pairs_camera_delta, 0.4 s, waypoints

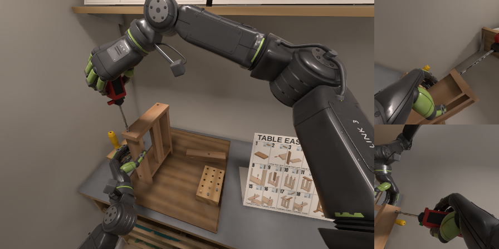R -199 -100 410, -44 30 85, -73 42 -53, 36, tips 9 19 124, 21 68 125, 2 71 125, -15 71 122, -33 68 110. L -189 94 552, 40 -57 72, 92 25 -31, 53, tips 15 -12 124, 21 -80 125, 4 -81 125, -13 -81 122, -27 -76 109. Base. Head -13 38. Camera 638, 0 -79 -61

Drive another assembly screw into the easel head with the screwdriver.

R: position x=+0 y=+5 z=+7 rotation rx=+0.0 ry=+1.0 rz=+0.0 grip=-15 thumb thumb_x=+14 thumb_y=+61 thumb_z=-34 index index_x=-1 index_y=-33 index_z=-15 middle middle_x=+1 middle_y=-20 middle_z=-6 ring ring_x=+1 ring_y=-8 ring_z=-2 little little_x=+0 little_y=-1 little_z=+0 | L: position x=+0 y=+0 z=+0 rotation rx=+0.0 ry=-0.1 rz=+0.1 grip=-15 thumb thumb_x=+3 thumb_y=-53 thumb_z=-20 index index_x=-1 index_y=+31 index_z=-8 middle middle_x=+1 middle_y=+17 middle_z=-4 ring ring_x=+1 ring_y=+8 ring_z=-1 little little_x=+0 little_y=+0 little_z=+0 | base forward=+0 left=+0 turn_left=+0.0
